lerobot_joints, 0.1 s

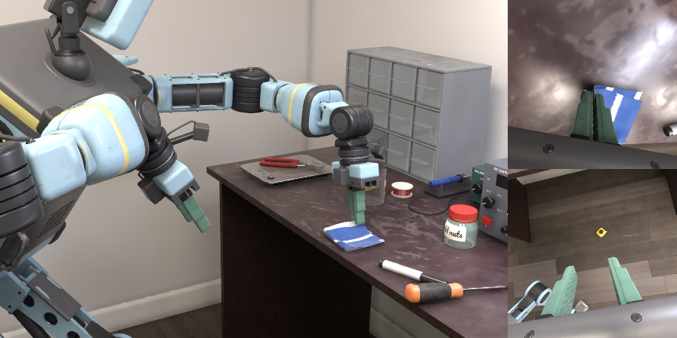R joints 139 46 -90 138 -98 69 -131, 417 -86 899, 34 37 -87, 74 -68 0, 41. L joints 123 44 -92 78 92 -74 77, 643 281 779, 14 -16 -98, 66 -72 21, 2. Torso joints 280. Camera 799 -1034 1327, -27 91 -32, 96 28 0
{"right_j1.pos": 138.7, "right_j2.pos": 46.1, "right_j3.pos": -90.1, "right_j4.pos": 138.4, "right_j5.pos": -98.4, "right_j6.pos": 68.7, "right_j7.pos": -130.7, "right_grip.pos": 37, "left_j1.pos": 122.8, "left_j2.pos": 44.1, "left_j3.pos": -92.3, "left_j4.pos": 78.4, "left_j5.pos": 92.3, "left_j6.pos": -74.3, "left_j7.pos": 76.6, "left_grip.pos": 2, "t1.pos": 280.0}

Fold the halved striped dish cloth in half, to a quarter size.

{"right_j1.pos": 138.8, "right_j2.pos": 46.0, "right_j3.pos": -90.1, "right_j4.pos": 138.4, "right_j5.pos": -98.4, "right_j6.pos": 68.7, "right_j7.pos": -130.7, "right_grip.pos": 37, "left_j1.pos": 121.6, "left_j2.pos": 46.9, "left_j3.pos": -91.1, "left_j4.pos": 81.4, "left_j5.pos": 92.1, "left_j6.pos": -70.6, "left_j7.pos": 77.0, "left_grip.pos": 0, "t1.pos": 280.0}
